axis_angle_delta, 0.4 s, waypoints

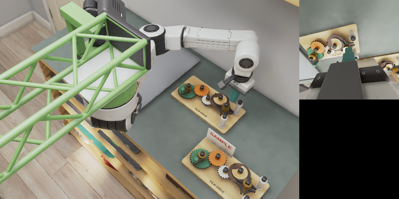R 787 -131 943, -1 0 -100, -3 -100 0, 0. Base. Camera 50 -431 1916, 42 43 -80, 70 -71 -2

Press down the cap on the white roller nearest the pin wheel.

position: 2.8 -1.9 -1.7; rotation: 0.00 -0.95 0.30 0.2
base: 0.0 0.0 0.0
